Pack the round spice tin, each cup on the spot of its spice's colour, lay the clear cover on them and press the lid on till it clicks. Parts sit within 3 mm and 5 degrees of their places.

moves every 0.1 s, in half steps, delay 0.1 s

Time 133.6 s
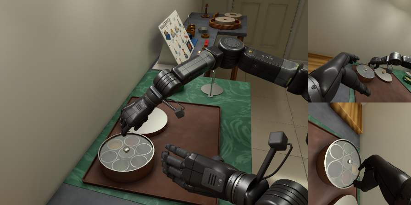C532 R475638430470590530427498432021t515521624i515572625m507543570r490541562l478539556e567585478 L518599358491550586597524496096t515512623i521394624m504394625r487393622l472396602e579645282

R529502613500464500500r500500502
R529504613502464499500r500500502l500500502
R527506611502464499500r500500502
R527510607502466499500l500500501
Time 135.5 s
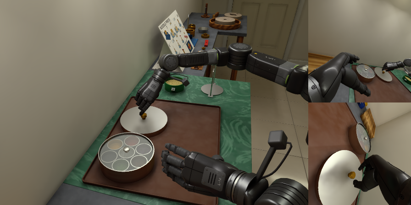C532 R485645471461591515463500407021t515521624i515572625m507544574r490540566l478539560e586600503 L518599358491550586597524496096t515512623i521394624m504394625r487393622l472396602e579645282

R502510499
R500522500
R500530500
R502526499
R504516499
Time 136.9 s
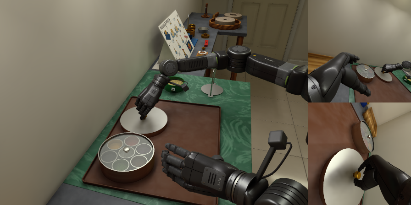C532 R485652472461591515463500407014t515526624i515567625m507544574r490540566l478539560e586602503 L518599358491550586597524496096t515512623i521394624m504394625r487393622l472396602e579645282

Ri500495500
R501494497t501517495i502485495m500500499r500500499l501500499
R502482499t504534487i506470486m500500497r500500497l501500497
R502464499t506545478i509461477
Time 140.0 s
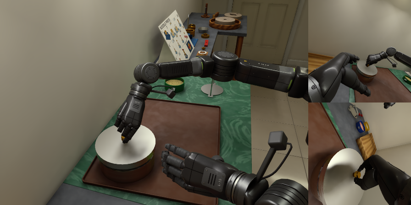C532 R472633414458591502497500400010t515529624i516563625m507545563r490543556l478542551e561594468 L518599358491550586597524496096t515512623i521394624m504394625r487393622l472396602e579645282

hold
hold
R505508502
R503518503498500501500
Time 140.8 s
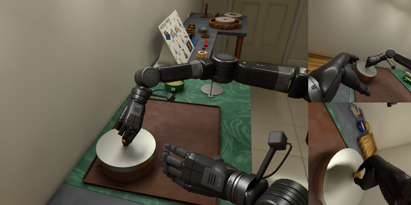C532 R472638415457590500497499400010t515529624i516563625m507545563r490543556l478542551e561597470 L518599358491550586597524496096t515512623i521394624m504394625r487393622l472396602e579645282

R504508499
R504510501
R503510501
R503512501
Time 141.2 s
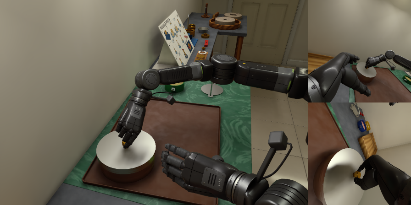C532 R472639415457590500497499400009t515530624i516563625m507545563r490543556l478542551e561598470 L518599358491550586597524496096t515512623i521394624m504394625r487393622l472396602e579645282

R503518501
R503522501
R503526501
R503528501
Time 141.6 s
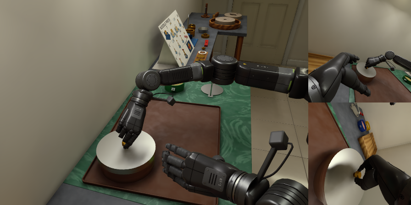C532 R472640415456590500497498400009t514530624i515563625m507545563r490543556l478542551e561599470 L518599358491550586597524496096t515512623i521394624m504394625r487393622l472396602e579645282

R503530501
hold
hold
R503512501501500497500t505533486i506468485
R503496503500500500500t502512497i502488497e503490508
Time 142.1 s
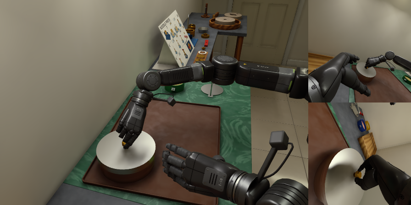C532 R472640415456590500496498400009t513530623i515564625m507545563r490543556l478542551e561600470 L518599358491550586597524496096t515512623i521394624m504394625r487393622l472396602e579645283

R503492503t500499500i500501500
R505488502t500499500i500501500
R504468501t499499500i500501500
R509444501t500498500i500501500
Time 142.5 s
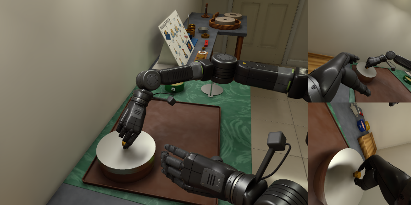C532 R472640415456590500496498400013t514528624i515566625m507545563r490543556l478542551e561598472 L518599358491550586597524496096t515512623i521394624m504394625r487393622l472396602e579645282

R529424505t500494500i500505500m500499502r500499501l500499501
R558424509t501489500i500511500m500499505r500499502l501498504
R590440515t501488500i500511500m500498507r500498506l500499503e543462574
R608462517t501492500m499499507r500499504l501498505e558468586
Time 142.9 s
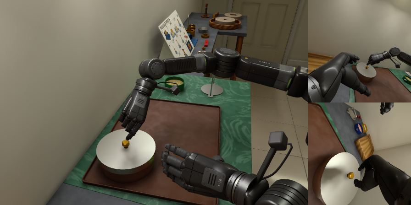C532 R477628416456590500496498400021t514522624i515572625m507544565r490542557l478541552e564592476 L518599358491550586597524496096t515512623i521394624m504394625r487393622l472396602e579645282

R612478518m499500506l500499503e561480582
R603486515r500498503l500500503e556490569
R581490512r500498503l500500502e545490550
R558494507m500500501r500499503
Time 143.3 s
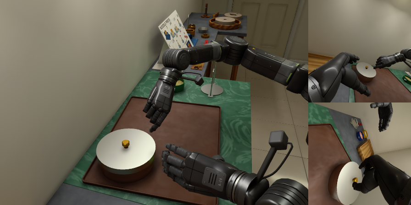C532 R497622419455589500496498400032t515514624i515579625m506543573r490540562l478540557e576588492 L518599358491550586597524496096t515512623i521394624m504394625r487393622l472396602e579645282

R533496503l501500501
Rr500501501l501500501
Rr500501501
Rr500501501
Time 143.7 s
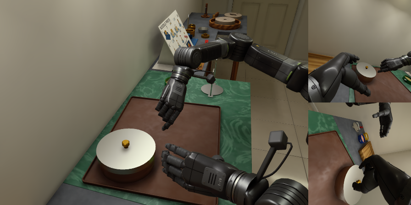C532 R505621420456590500496498400032t515514624i515579625m506543574r490540565l479540559e580587496 L518599358491550586597524496096t515512623i521394624m504394625r487393622l472396602e579645282

Rl500499501
Rr500500501
hold
hold
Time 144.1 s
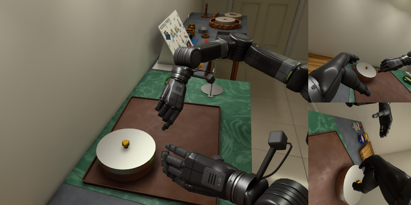C532 R505621420456590500496498400032t515514624i515579625m506543574r490540566l479539560e580587496 L518599358491550586597524496096t515512623i521394624m504394625r487393622l472396602e579645282

hold
hold
hold
hold
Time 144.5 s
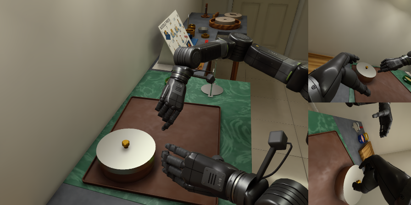C532 R505621420456590500496498400032t515514624i515579625m506543574r490540566l479539560e580587496 L518599358491550586597524496096t515512623i521394624m504394625r487393622l472396602e579645282

done
